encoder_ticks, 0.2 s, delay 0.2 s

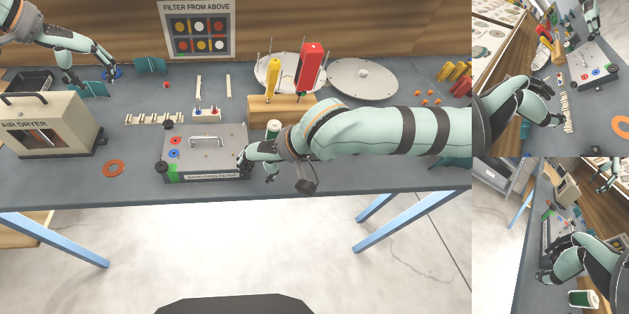R joints 73 61 -70 128 80 -60 44, 404 -63 921, 0 0 -100, 49 87 0, 35, tips 12 13 104, 20 64 105, 5 59 103. L joints 79 73 -56 84 137 -82 -13, 561 261 1054, 0 0 -100, -45 89 1, 40, tips 13 -13 105, 20 -66 105, 5 -66 105. Torso joints 232. Base. Head -3 46. Camera 141 -4 1347, 59 -3 -81, -5 -100 1
2882,2738,1251,3499,2956,1361,2549,35,12,13,104,20,64,105,5,59,103,2952,2873,1412,2998,3612,1114,1901,40,13,-13,105,20,-66,105,5,-66,105,232,0,0,2048,2016,2570

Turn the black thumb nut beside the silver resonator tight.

2893,2723,1251,3411,3012,1387,2451,43,13,13,104,20,66,106,6,72,106,2953,2875,1412,3001,3611,1115,1902,41,13,-13,105,20,-66,105,5,-67,105,232,0,0,2048,2017,2570
